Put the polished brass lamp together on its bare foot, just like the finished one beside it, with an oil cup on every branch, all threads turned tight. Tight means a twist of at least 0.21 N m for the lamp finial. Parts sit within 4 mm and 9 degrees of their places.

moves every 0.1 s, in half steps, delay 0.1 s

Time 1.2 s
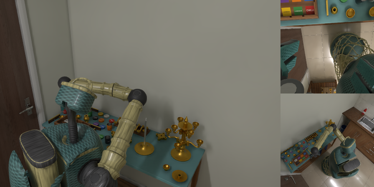C527 R387716588500600500564500423112e503665558

hold
B500500506
B500500521
R498500501 B500500538
B500500547
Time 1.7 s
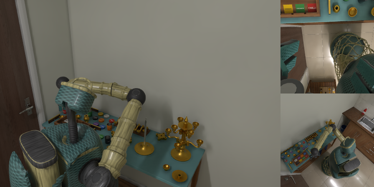C527 R383715587500600501567500426112e501665561

B500500545
B500500532
hold
hold
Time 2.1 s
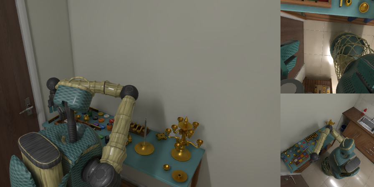C527 R371716583500600501575500434112e490665571

hold
hold
R500500500
hold
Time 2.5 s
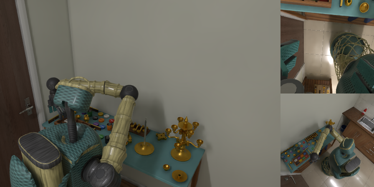C527 R371716583500600501575500434112e490665571

hold
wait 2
R501500502
R498502507502500501500
R496504516505502503500
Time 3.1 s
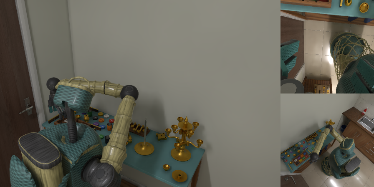C527 R371716583500600501575500434112e490665571

R495504524506504507500
R492506536509504508500
R491508548513504509500
R490510557518506511500
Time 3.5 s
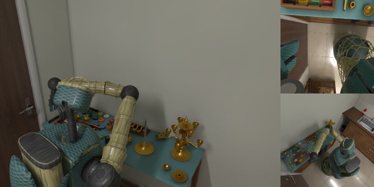C527 R370717588497600505574506432112e491666571

R490508565521506515500e513500496
R491506576523506516500e515498496
R492504586525504515500e516502497
R493504596528504517500e516506499
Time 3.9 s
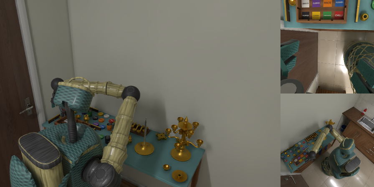C527 R368718602488597519569522431112e493666571

R497502603530504518500e520506498
R500496608535502519500
R503490610539500518500
R508486614540498517500
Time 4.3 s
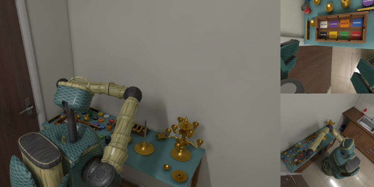C527 R367719624477589540564544437112e497668571

R511482616542496517500e526506497
R516480612544494514500e526504495
R519476607545490512500e527506494
R521476600545486510500e528512496
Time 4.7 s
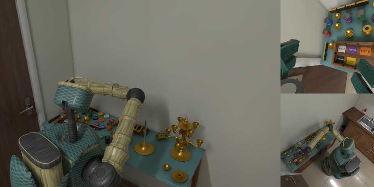C527 R369716645468573560560565453112e501670571

R525476593546482507500e530512495
R527478584545480504500e530516497
R528482573544478500500e529516498
R528488561543474496500e528514496
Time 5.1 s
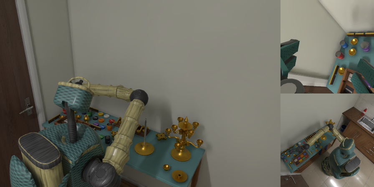C527 R375710668455546576560579487112e507672570

R527494548541472492500e530516495
R523502535538468489500e527518498
R515510523533466486500e523518500
R510516512530464483500e518514499
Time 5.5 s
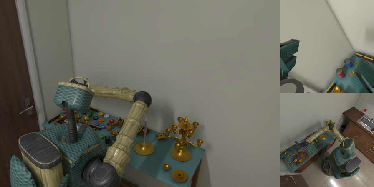C527 R380709679441527576564574523112e512674569

R504522501528464481500e515514500
R500530492525464478500e509514502
R496536485520462475500
R494540481517462474500
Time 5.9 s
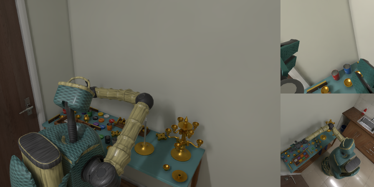C527 R381714680426522563563556554112e515677569

R498544480514464471500e497504503
R504552478512466469500e495506506
R511558480509470468500e495502504
R515560481507472467500e493502504
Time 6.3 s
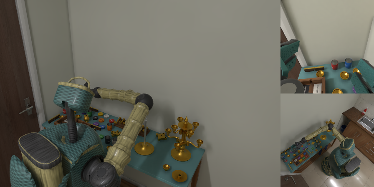C527 R381724676417533545555536575112e514679570

R522562483504474465500e491502505
R530560487504476465500e492500502
R535560490503480466500e492500502
R538556493503484466500e492500502
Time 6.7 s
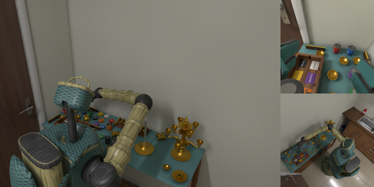C527 R386737672420552531546520586112e513680571

R541552496501486466500e490498503
R541548498499486469500e490498503
R541542498500488473500e492498502
R538536501501492475500e494500502
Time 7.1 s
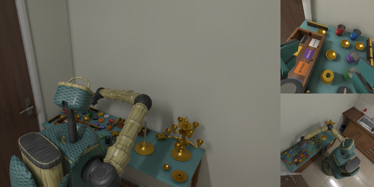C527 R395749671431569523540509591112e512681571

R536530502500494477500e494500502
R532526501498496480500e494498502
R525520501499496484500e494498502
R521514502500498487500e496498501
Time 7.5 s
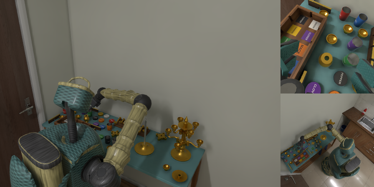C527 R402755671441578520536503593112e511681572

R515510502500498492500
R508504500
R502502499499500498500
hold
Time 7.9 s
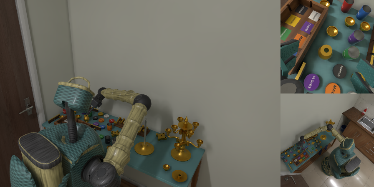C527 R406758672447583519534500594112e511681572

hold
hold
R488504503500500500460
R473512508502500499460
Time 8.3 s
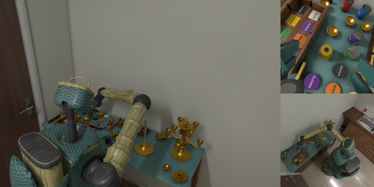C527 R406758672448583519534500594112e511681572

R458528512502500499460
R454542513500500500471
R467554510
R485558504
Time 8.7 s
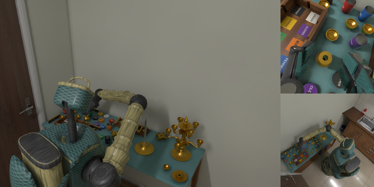C527 R398764674448583519534500594062e504684576

R496556501
R498552501e499534511
R500546500
R502538499
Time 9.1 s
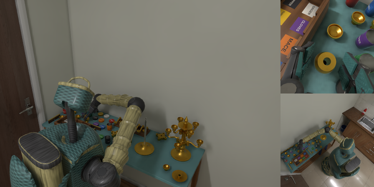C527 R396776675448583519534500594063e502691578

R501524498
R499512498
R500506500
R500502500500500500460
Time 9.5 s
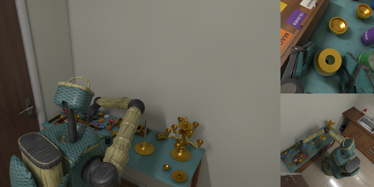C527 R397782675448583519534500594063e502694579

R500500500500500500460
R500500500500500500460
R500500500500500500460
R500500500500500500490
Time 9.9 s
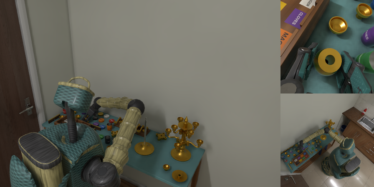C527 R397782675448583519534500594047e502695579

R500496500500500500490
R500490500500500500490
R500478500
R499464498
R501448498
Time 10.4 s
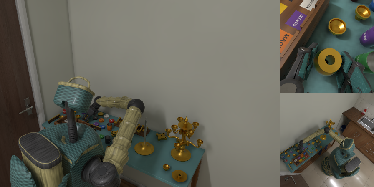C527 R396780675448583519534500594047e501693579

R504430499
R511414495500502500500
R523408487499504498500e520442475
R550420473499510496500e537432464
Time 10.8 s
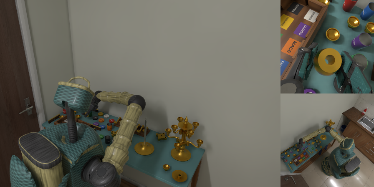C527 R398765674448583520536500593047e503685576

R577440459496514493500
R597452449496518493500
R605454444495520491500
R604456442495520489500e551418427
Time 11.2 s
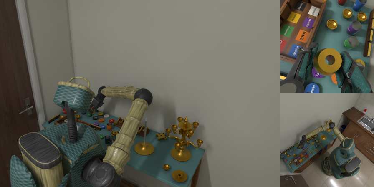C527 R415752665455586524546499589047e512668566

R606456442493520490500e549424425
R608456441493520492500e546428422
R608454443493520492500e542432421
R606454442491522492500e537436418
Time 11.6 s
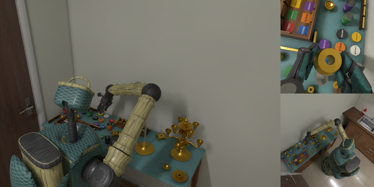C527 R437743653464589527559499581047e523651549

R606456442491522492500e535442419
R606456442491520492500e532448418
R608456443491520490500e532452416
R608454443491522490500e530458416
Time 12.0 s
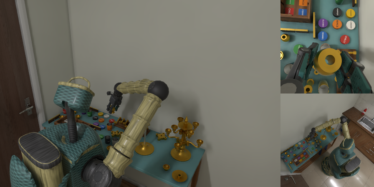C527 R459734640473593527571500571047e531638532

R607454444491522492500e528460417
R606456442491520492500e526464417
R606456442491520492500e524470418
R606456442490522495500
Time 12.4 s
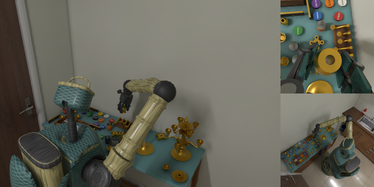C527 R482725628483595525581500559047e537630513

R607454444490522495500
R607454444490520495500
R605456444490520493500e518486428
R604456442490522495500
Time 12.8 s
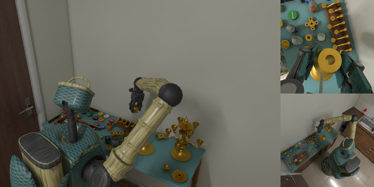C527 R504716615489597521589500546047e542625496

R603456445490522495500
R590460451490518495500
R574468460491514496500
R550478473493510498500e509500472
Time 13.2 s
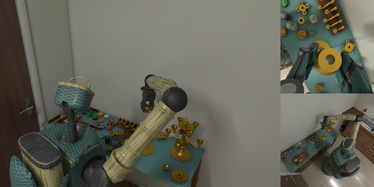C527 R524708604495599516594500533047e545623481

R533486484495508497500e508502483
R517492493e500500494
hold
hold
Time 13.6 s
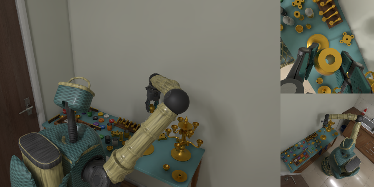C527 R530705601496599513596500528047e546623477

hold
R494498495507500502500
R488498489514500504500
R483500476525500507500
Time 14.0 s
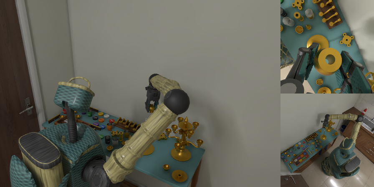C527 R529706600495599516596500528047e546623476

R476502467536500510500
R472502462541500513500
R473502464539500513500
R477508471531500512500
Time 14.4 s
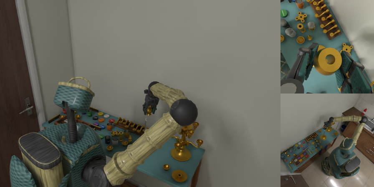C527 R524707594489591541596499528047e552625459

R484516480521500508500
R491522490512500505500
R495526497
R498526501
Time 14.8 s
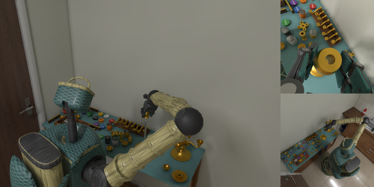C527 R521711590484583553596500528047e556629448

R500522500e509506508
R499520498
R499522498
R498526499
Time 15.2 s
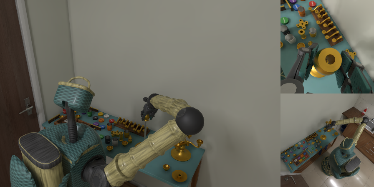C527 R521717591484583553596501528047e557630450

R499536498
R501550498
R499564498
R499572498e500500535
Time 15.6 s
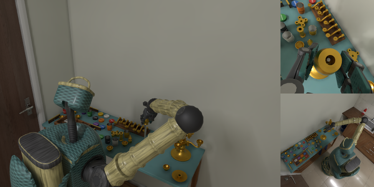C527 R521725591484583553596501528047e557630453

R501574496e501502537
R501572496
R499574496
R499574496
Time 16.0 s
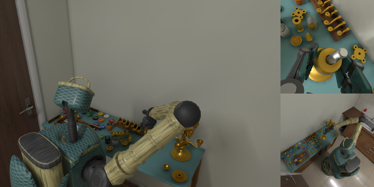C527 R521743591484583553596501528047e556630462

R499572496
R499572496
R501572496
R501568496
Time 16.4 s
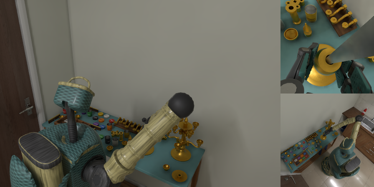C527 R521759591484583553596501528047e552627476

R499560496
R501542496
R501524496
R501508496
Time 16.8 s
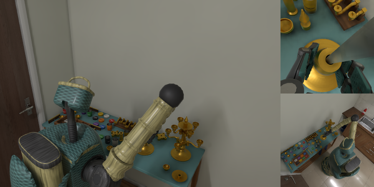C527 R521771591484583553596500528047e543624493

hold
hold
R498502494
R496502493
R490502488
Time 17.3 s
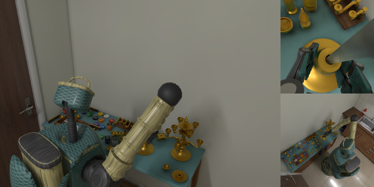C527 R521771591484583553596500528047e541624495

R487502485
R482502482
R477502480
R477502480
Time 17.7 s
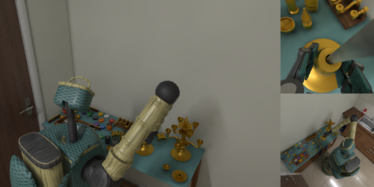C527 R520771590485583554596500528047e537621496

R480502483
R480502483
R480502483e472490512
R478502483e472490512
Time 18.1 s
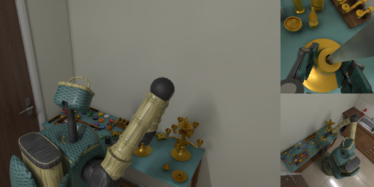C527 R516771586485583553596500528047e531618498

R481502485e479494508
hold
hold
hold
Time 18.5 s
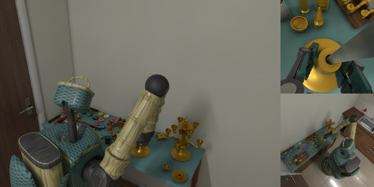C527 R513771584485583553596500528047e526616500

R500498500500500500500
hold
hold
hold
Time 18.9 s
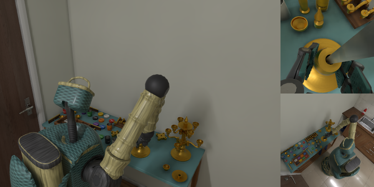C527 R513771584484583553596500528047e526616500

hold
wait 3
R500500500500500500513
hold
hold
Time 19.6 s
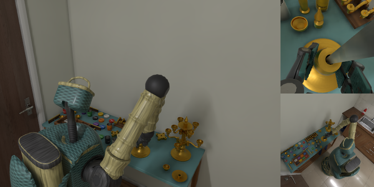C527 R513771584484583553596500528053e526616500

hold
R499498498
R502488491
R503476482
R507460473
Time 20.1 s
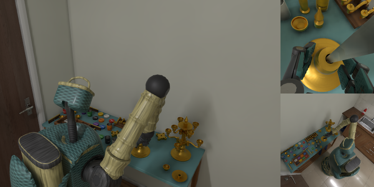C527 R514770583484583553596500528060e527616498

R509450468
R510438470e584522361
R509422487500506500500e582532359
R509416502500510500500e559530383
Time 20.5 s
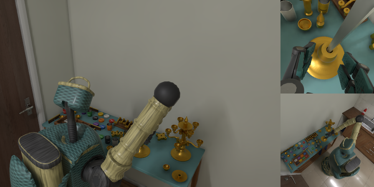C527 R515760577484583553596500528060e538617476

R502446506e544528431
R499480504e540530467
Re543534483
Re547538482
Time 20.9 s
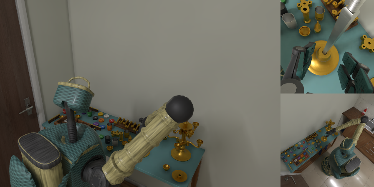C527 R516748577487583554597500524060e548622459

Re549544482
R498500501e551548481
Re553554482
Re553556482
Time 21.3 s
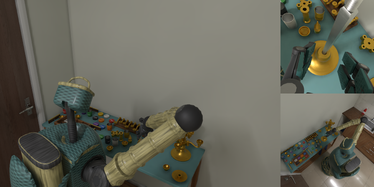C527 R516749577487583554597500524060e558631455

R498500501e551558483
Re550562485
R500480513500506500540e531540491
R500436535502514501540e494494502
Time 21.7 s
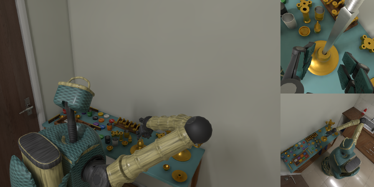C527 R516749577487583554597500524060e569644451

R497402555502520501540e466456512
R498392563502524499525e452442520
R507404567504528499500e446440530
R519424574504532499500e446442543
